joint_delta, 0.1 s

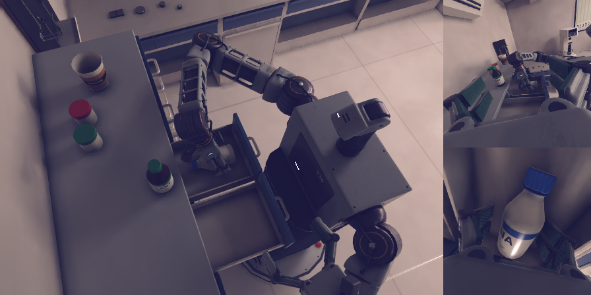R joints 95 54 -70 122 -56 107 77, 361 -150 1325, -27 11 -96, -1 -99 -11, 92. L joints 50 39 17 131 -61 80 6, 325 181 1607, 19 -98 -7, -98 -19 2, 112. Torso joints 506. Camera 498 239 2255, -16 -41 -90, -94 34 1

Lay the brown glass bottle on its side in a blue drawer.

R503498501498501502502500
